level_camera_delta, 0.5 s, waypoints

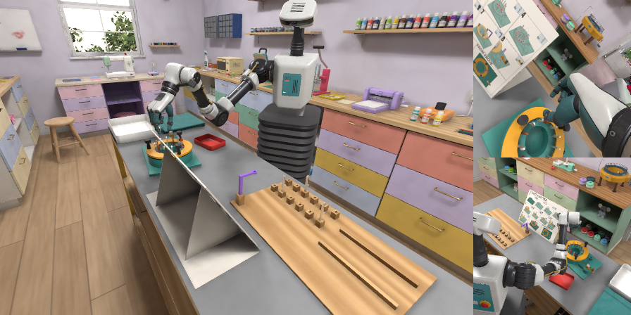R -279 314 839, 0 100 -2, -55 -2 -84, 19, tips 15 23 124, 15 71 125, 6 43 74, -10 40 66, -22 39 60. Base. Camera 504, 0 46 89, 100 -1 0

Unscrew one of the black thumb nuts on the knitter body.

R402515574502543499503t500498500i500501500m500500499r500500500l500500500 B500500500
